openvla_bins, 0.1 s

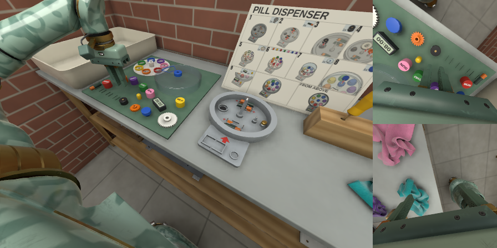R 543 221 -39, 0 64 77, -52 65 -55, 110. L -241 -153 458, 1 65 76, -97 -17 16, 17. Base. Head 32 50. Camera 330, 0 -64 -77

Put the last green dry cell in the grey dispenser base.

128 128 128 128 128 128 255 110 122 133 129 136 137 39 128 128 128 128 128
